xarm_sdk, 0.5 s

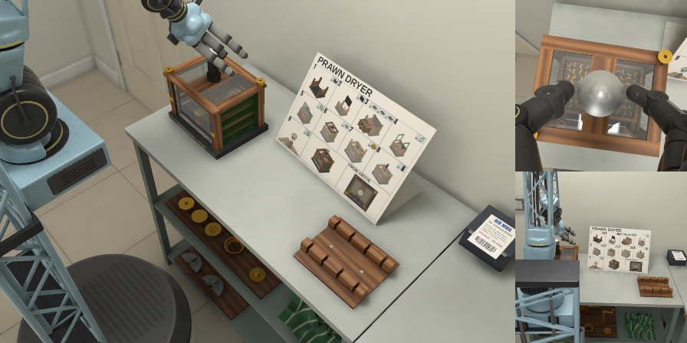R 600 8 289, 54 1 -84, 2 -100 0, 59, tips 0 -43 176, 30 104 172, 0 40 178, -30 105 172. Camera -138 -921 1066, 47 48 -74, 71 -71 0
arm.set_servo_cartesian([599.6, 7.9, 289.0, -179.9, -32.9, 1.0])
arm.set_gripper_position(330)
arm.move_thumb(0.0, -42.8, 175.6)
arm.move_index(30.3, 104.1, 171.7)
arm.move_middle(0.0, 39.6, 177.6)
arm.move_ring(-30.3, 104.6, 172.4)

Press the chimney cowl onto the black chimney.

arm.set_servo_cartesian([598.3, 8.1, 310.0, -179.9, -32.9, 1.0])
arm.set_gripper_position(335)
arm.move_thumb(0.0, -42.9, 175.6)
arm.move_index(30.3, 123.6, 157.4)
arm.move_middle(0.0, 40.1, 177.7)
arm.move_ring(-30.3, 124.0, 157.0)
